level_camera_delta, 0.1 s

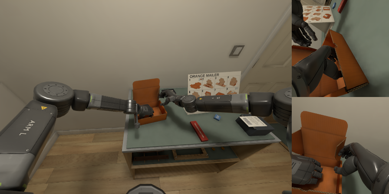R 107 456 505, -51 81 29, -6 -37 93, 42, tips 15 17 124, 21 73 125, 4 76 125, -12 77 121, -28 79 109. L 1 568 455, -9 93 37, -96 2 -27, 43, tips 15 -17 124, 21 -76 125, 4 -76 126, -12 -77 121, -28 -79 109. Base. Head 0 38. Camera 1397, 0 65 76, 100 0 0

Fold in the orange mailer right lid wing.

R481503510503502505501t500500500i500503500l500500500 L499507499499500502504t499500500i502493501m500500500r500500500l500500500 B500500500 E500500
